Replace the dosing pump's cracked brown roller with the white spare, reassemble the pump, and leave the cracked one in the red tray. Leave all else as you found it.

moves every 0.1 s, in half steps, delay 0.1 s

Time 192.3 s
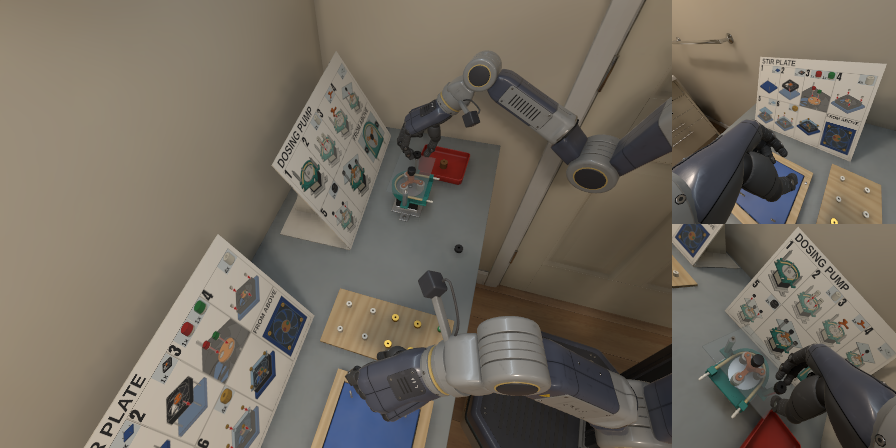C553 R534673428501600501401501487022t516528625i524565625m506565625r490540565l478540558e617654396 L498652295477588542589500546015t515474624i515432625m506457574r490460566l479461559e590662277

R500498500498394501500
R502496499498396501500
R501496498500396500500l500500501
R499498498500396500500r500500501
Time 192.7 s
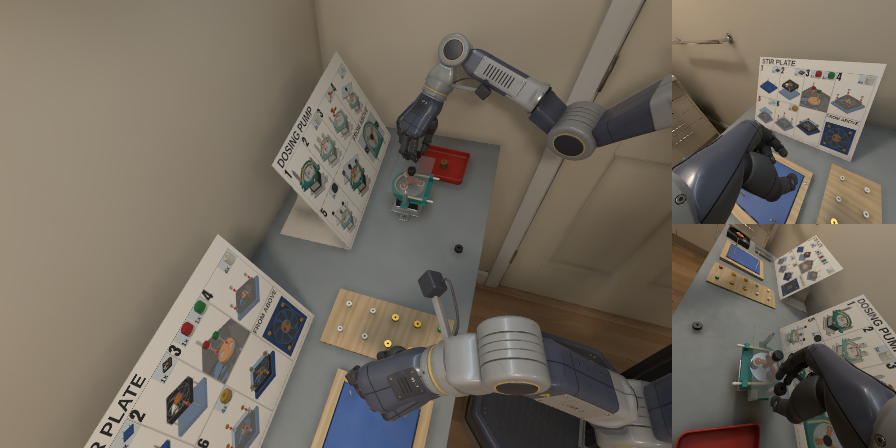C553 R533673428500600500432500427022t516528625i524565625m506565625r490540566l479539559e610645407 L498652295477588542589500546015t515474624i515432625m506457574r490460566l479461559e590662277

R499498498500402500500
R502498499500414500500
R501498498500430500500
R503498497500460500500
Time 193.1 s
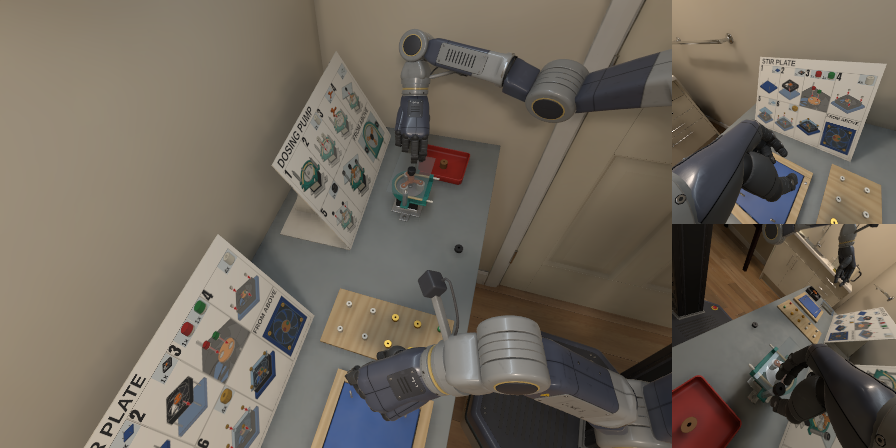C553 R533673428500600500499500400022t516528625i524565625m506565625r490540566l479539560e593622415 L498652295477588542589500546015t515474624i515432625m506457574r490460566l479461559e590662277

hold
hold
hold
Rt499505500i500496500m500496500
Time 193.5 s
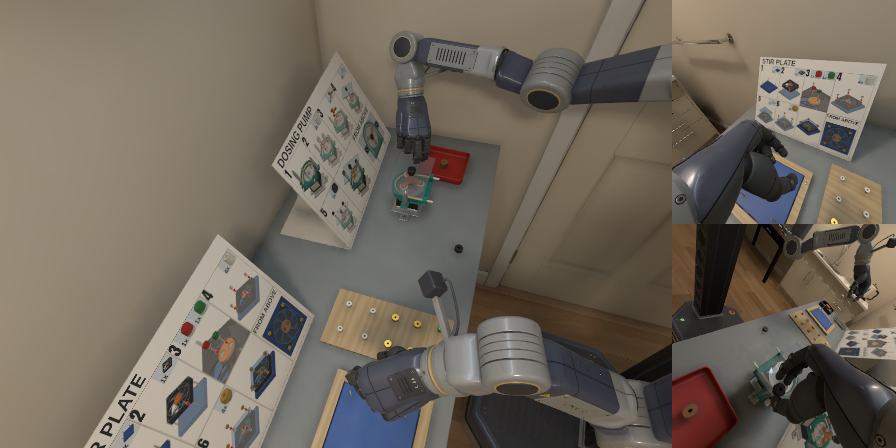C553 R533673428500600500505500400022t516528625i524565625m506565625r490540566l479539560e592620415 L498652295477588542589500546015t515474624i515432625m506457574r490460566l479461559e590662277

R501500498500502500500
R501500498500506500500t500505500i500496500m500495500
R503498497501510502500t500500499i500496500m500495500
R503498497501516502500i500496500m500495500
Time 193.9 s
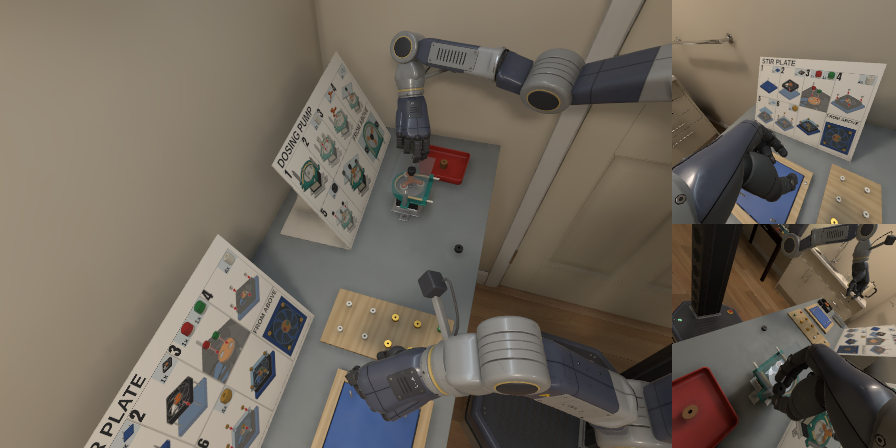C553 R533673428500600500501500400015t515530625i524560625m506561626r490540566l479539560e593622415 L498652295478588542589500546015t515474624i515432625m506457574r490460566l479461559e590662277

R503498497500526500500i500495500m500501500
R504498499500542500500t500504500i499500500m500499499
R504500499500560500500t501509498i499499499m500496498r500500498l500500499
R504500499500584500500t501510498i499498499r500500497l501500497
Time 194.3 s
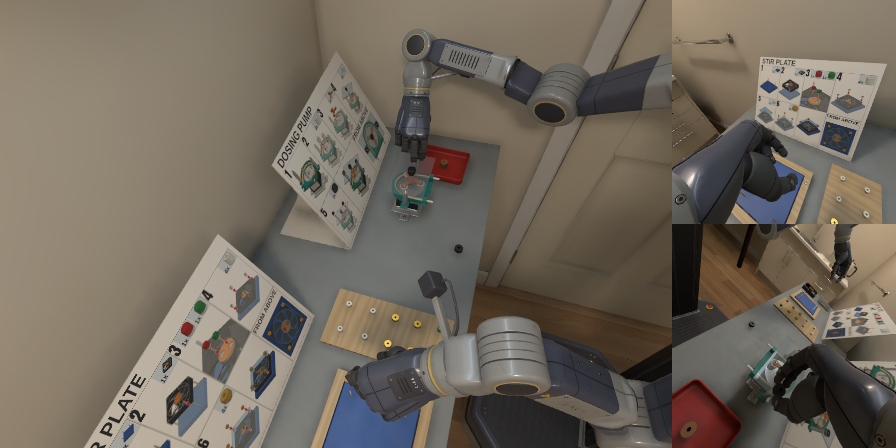C553 R533673428500600501471501404014t514531624i524559625m506560625r490540566l479539560e600632414 L498652295478588542589500546015t515474624i515432625m506457574r490460566l479461559e590662277

R502500499500602500500m500495498r500500497e569584463
R504498499500610500500t502508498i499496499m500494498r500500497l501500497
R503498497500610500500t502509498r500500497
R504500499500610500500t502510497i499495498m499493497r500500497l500500498
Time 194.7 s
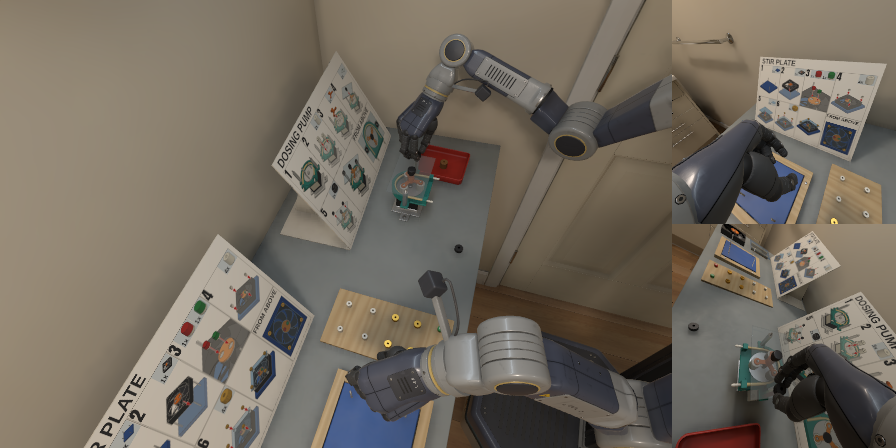C553 R533673428500600500411500454013t514532624i524559625m507561626r490540562l479539556e614649404 L498652295478588542589500546015t515474624i515432625m506457574r490460566l479461559e590662277

R504500499500610500500i499494498m499492497r500500497l500500498
R505500497500612500500l500500498
R503500497502612499500t502509498r500501497l500501498
R503500497502610499500l500501498
